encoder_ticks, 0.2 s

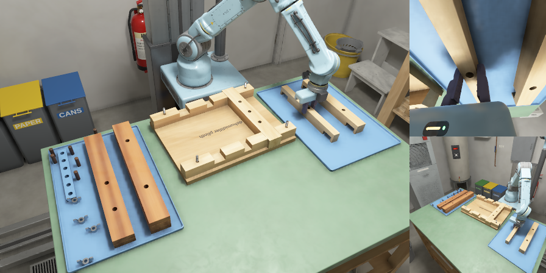R joints -33 38 -1 97 -13 52 17, 515 281 38, 0 0 -100, -1 100 0, 26. Torso joints 487. Base. Camera 1235 -483 821, -66 30 -69, 41 91 0
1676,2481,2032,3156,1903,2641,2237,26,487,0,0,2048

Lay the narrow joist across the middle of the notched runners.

1675,2468,2031,3151,1897,2662,2232,0,487,0,0,2048
